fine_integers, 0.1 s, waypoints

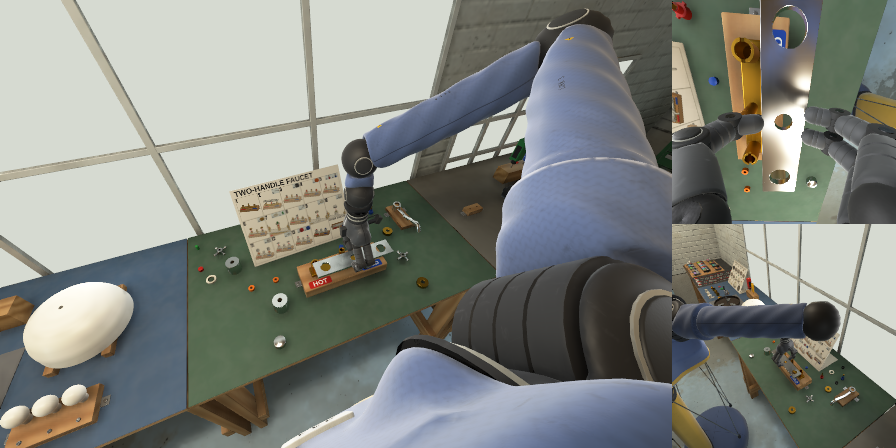R 514 -396 148, -1 1 -100, -98 21 2, 46, tips 0 -36 160, 15 33 161, -15 33 161. Base. Camera 122 -55 828, 58 -40 -71, -57 -82 0
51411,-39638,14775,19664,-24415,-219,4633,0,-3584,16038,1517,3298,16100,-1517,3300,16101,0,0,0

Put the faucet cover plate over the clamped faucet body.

53213,-39666,14275,19459,-24595,-249,3180,0,-2625,15586,1517,2652,15852,-1517,2536,15836,9,11,10
